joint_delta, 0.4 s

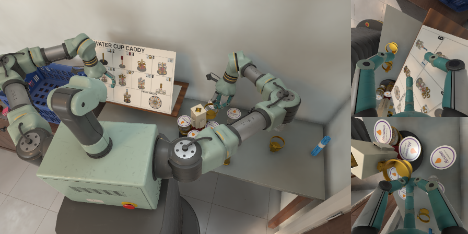R joints 84 57 -93 91 -106 103 -123, 461 -318 966, -22 25 -94, 50 -80 -33, 0, tips 0 -9 147, 4 2 144, -3 2 145. L joints 99 45 -99 106 -117 104 70, 485 229 1039, 0 0 -100, 73 68 0, 73, tips 0 45 147, 38 -22 146, -39 -22 147. Torso joints 428. Base. Camera -232 -266 1859, 56 13 -82, 12 -99 -7

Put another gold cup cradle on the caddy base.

R485498500495500484501503t501519489i497491496m505487493 L500500500500500500500501t500500500i500500500m500500500 B500500500
